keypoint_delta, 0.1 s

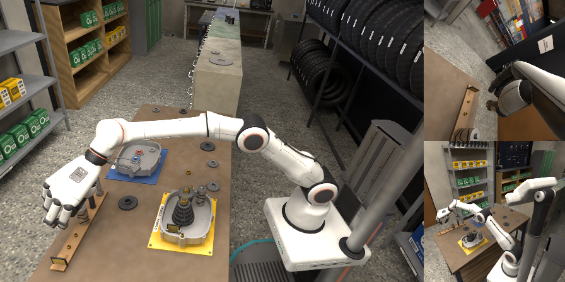R -369 682 521, -40 92 -2, -29 -15 -95, 23, tips 21 43 177, 33 87 178, 9 89 178, -14 57 94, -30 55 85. Base. Camera 839, 6 57 82, 100 -10 0

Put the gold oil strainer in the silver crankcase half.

R495532461480493487492496500t501504499i501497499m500496499r500500499l500500498 B500500500
